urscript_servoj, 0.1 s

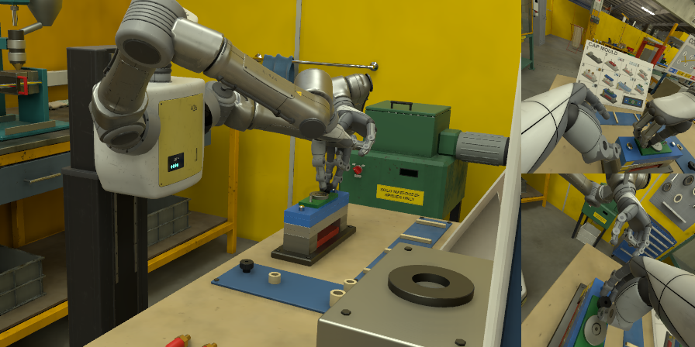R joints 122 66 -128 106 -21 36 116, 554 -112 131, 0 0 -100, 19 98 0, 18, tips 16 33 134, 26 67 135, 6 67 135, -11 47 60. L joints 55 51 -26 118 -113 63 -94, 561 18 181, -1 -81 -58, -100 2 0, 30, tips 13 -18 134, 16 -83 135, 7 -47 80, -11 -43 71. Torso joints 566. Base. Camera 963 -1408 484, -39 89 -24, 91 41 3
servoj([2.1376, 1.1536, -2.2402, 1.8492, -0.3695, 0.6240, 2.0315]) # right
rq_move(211) # right
set_thumb([0.016, 0.033, 0.134]) # right
set_index([0.026, 0.067, 0.135]) # right
set_middle([0.006, 0.067, 0.135]) # right
set_ring([-0.011, 0.047, 0.060]) # right
servoj([0.9679, 0.8882, -0.4578, 2.0587, -1.9672, 1.1071, -1.6459]) # left
rq_move(181) # left
set_thumb([0.013, -0.018, 0.134]) # left
set_index([0.016, -0.083, 0.135]) # left
set_middle([0.007, -0.047, 0.080]) # left
set_ring([-0.011, -0.043, 0.071]) # left
set_torso([0.566])
set_base([0.000, 0.000, 0.0000])

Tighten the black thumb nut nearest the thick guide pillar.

servoj([2.0790, 1.1410, -2.1735, 1.7881, -0.3517, 0.7469, 1.8926]) # right
rq_move(210) # right
set_ring([-0.011, 0.046, 0.060]) # right
rq_move(180) # left
set_thumb([0.013, -0.017, 0.134]) # left
set_middle([0.007, -0.047, 0.079]) # left
set_base([0.000, 0.000, -0.0002])
